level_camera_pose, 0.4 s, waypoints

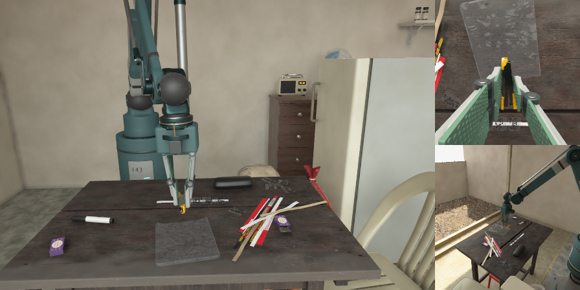R -108 374 803, 2 100 0, -100 2 1, 22. Camera 474, 0 27 96, 100 2 0
R473593451502600500400502501022

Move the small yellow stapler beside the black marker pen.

R433598445500600500400500501018
